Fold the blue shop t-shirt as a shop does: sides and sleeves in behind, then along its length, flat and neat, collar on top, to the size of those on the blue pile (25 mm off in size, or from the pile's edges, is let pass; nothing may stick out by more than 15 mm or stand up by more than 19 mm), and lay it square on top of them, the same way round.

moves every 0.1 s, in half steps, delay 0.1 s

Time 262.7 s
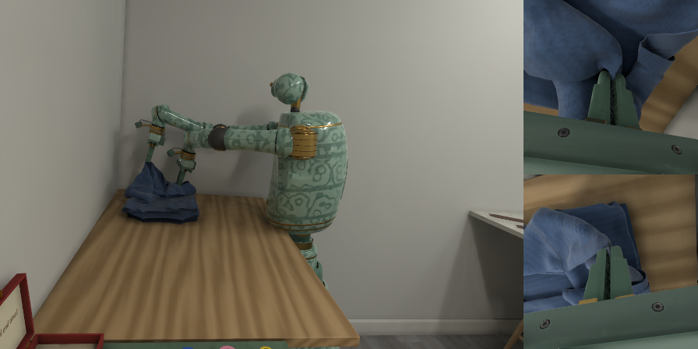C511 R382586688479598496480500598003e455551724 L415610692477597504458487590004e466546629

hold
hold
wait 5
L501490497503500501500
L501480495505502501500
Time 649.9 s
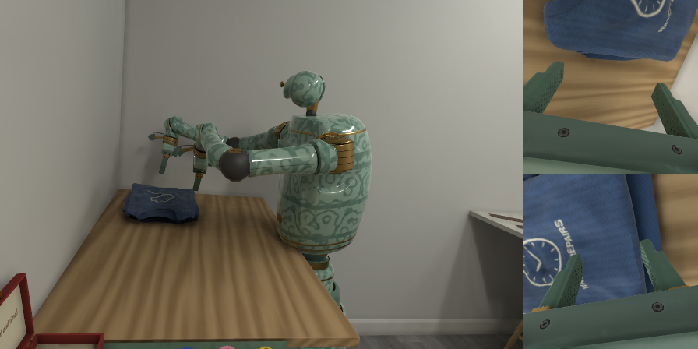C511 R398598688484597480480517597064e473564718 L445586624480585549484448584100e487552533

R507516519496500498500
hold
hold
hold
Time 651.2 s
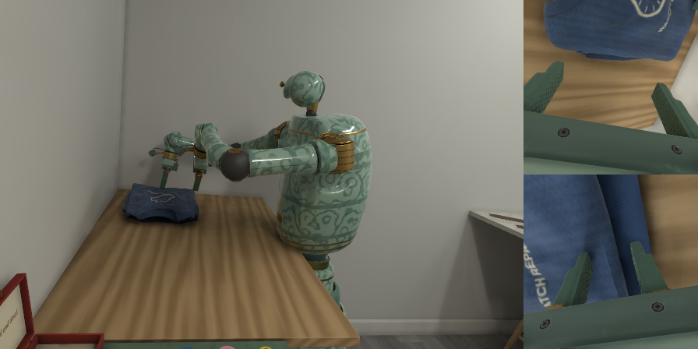C511 R398615692487597478481519596044e476571717 L445586624480585549484448584100e487552533

R502520499
R501516502
R501508502
hold
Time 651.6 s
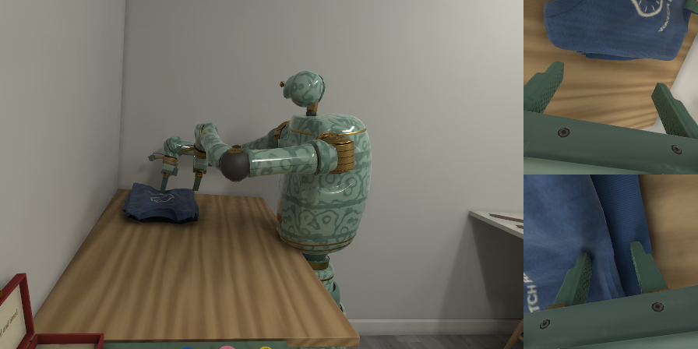C511 R398621692487597478481520596044e477573716 L445586624480585549484448584100e487552533

hold
hold
R502498496
R502498492498500501493
R502498492
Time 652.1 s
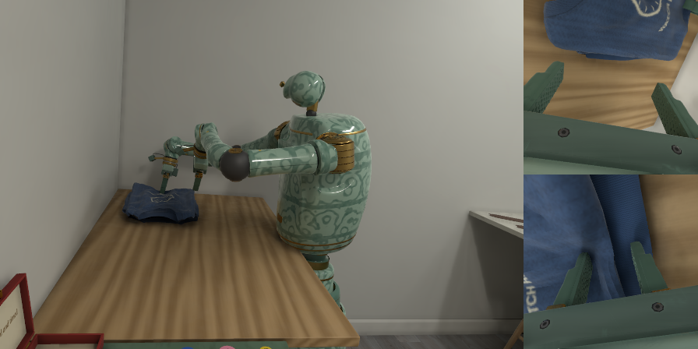C511 R398621691487597478481520596044e477573716 L445586624480585549484448584100e487552533

R502498492500500500487
R502498492
R502498492500500500493
R502498492
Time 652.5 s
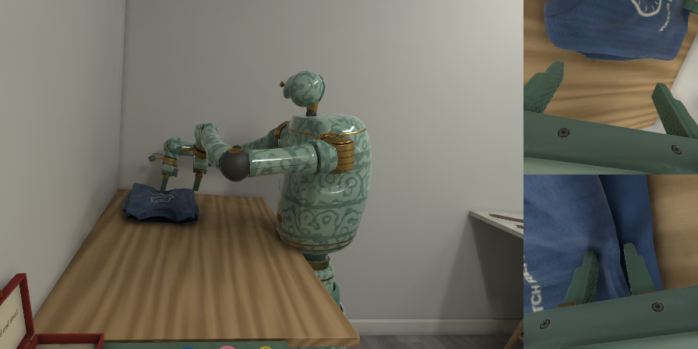C511 R399621690487596477481520596023e477573716 L445586624480585549484448584100e487552533

R502500492500500500492
R502498492
R503498494500500500495
R501498495
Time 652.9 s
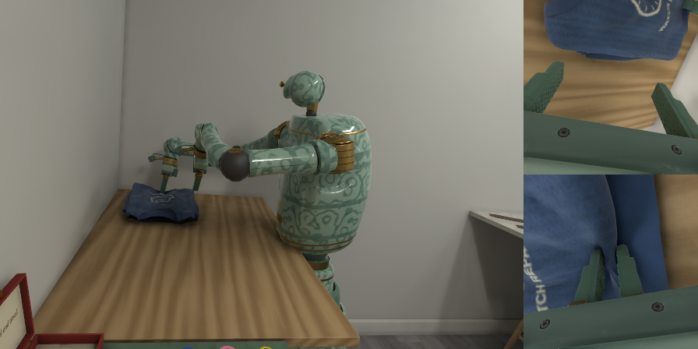C511 R399621688487596477481520596011e477573716 L445586624480585549484448584100e487552533

R501498495
hold
hold
R502498499500500500496
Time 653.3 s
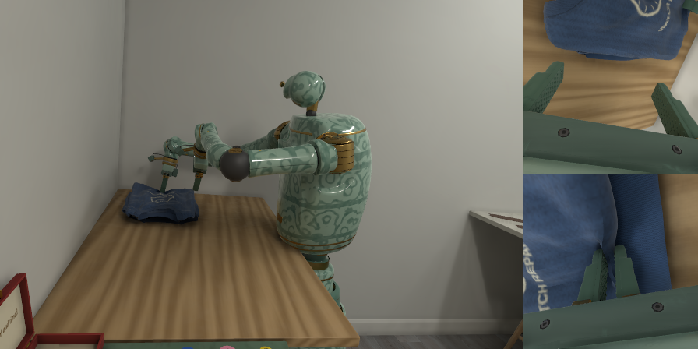C511 R399621687487596477481520596011e477573716 L445586624480585549484448584100e487552533

hold
hold
R500500500
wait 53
R501496502
R501494502499500503500
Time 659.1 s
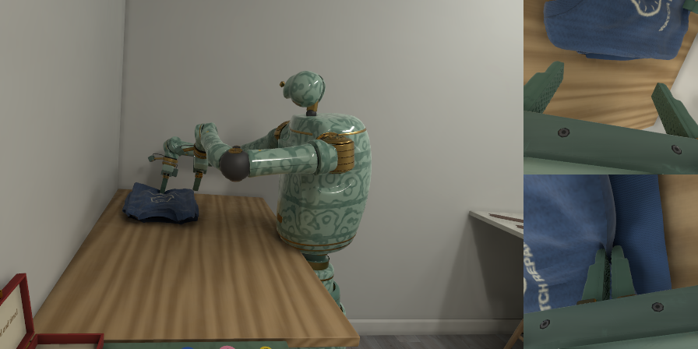C511 R399621687487596477481520596005e477573716 L445586624480585549484448584100e487552533

R500494504
R500496507500500500500
R498496508
R499496510
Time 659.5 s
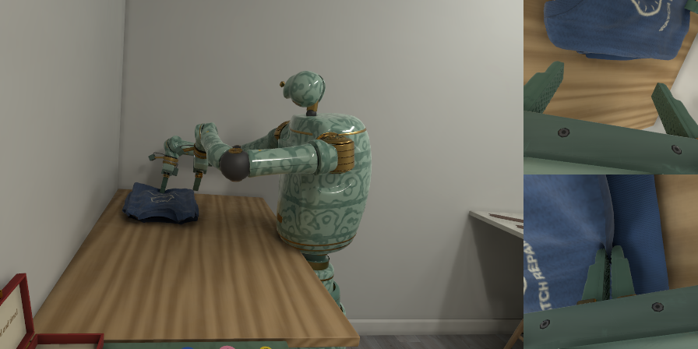C511 R399620688486596477481520596005e477573717 L445586624480585549484448584100e487552533

R500496512
R499498514
R499500514
R498500513
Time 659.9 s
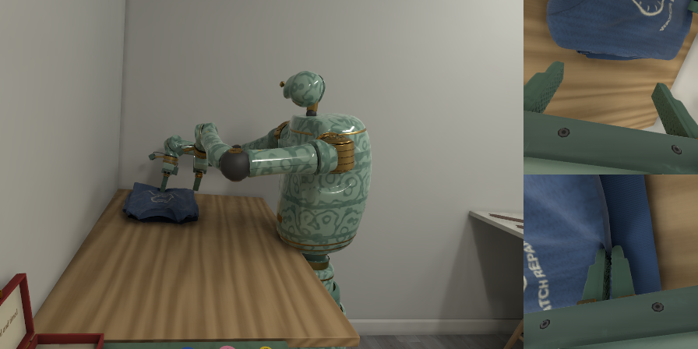C511 R398620691486596477481520596005e477572717 L445586624480585549484448584100e487552533

hold
hold
hold
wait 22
R501494502
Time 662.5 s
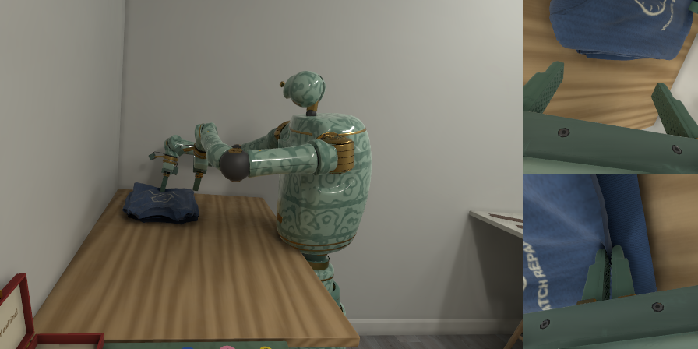C511 R398620692486596477481520596005e477572717 L445586624480585549484448584100e487552533

R501490502
R501488502
R501486502
R499484503
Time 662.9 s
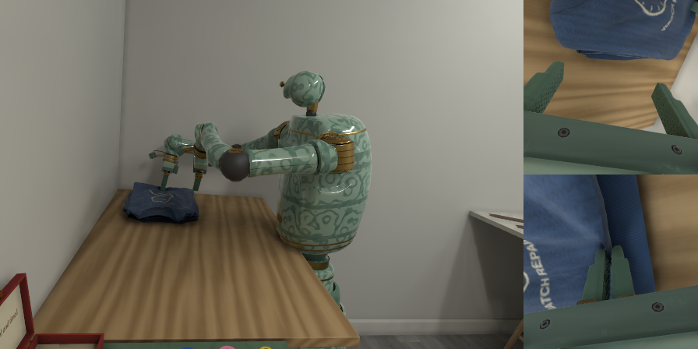C511 R398618692486596477481520596005e477572717 L445586624480585549484448584100e487552533

R499484503
R500486504
R500490507
R501492509
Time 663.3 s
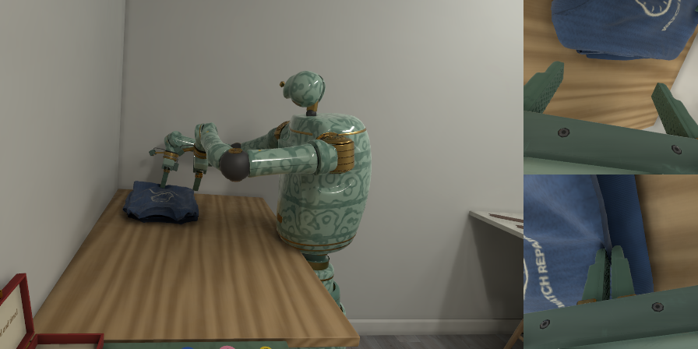C511 R398615693486596477481520596004e477570718 L445586624480585549484448584100e487552533

R500494507
R500494504
hold
hold
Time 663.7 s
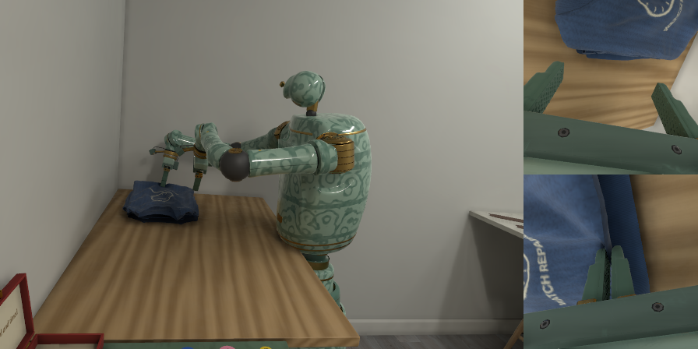C511 R398614694486596477481520596004e477570718 L445586624480585549484448584100e487552533

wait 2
R501498502
R500498504
R500496507
R498496508
R499496510
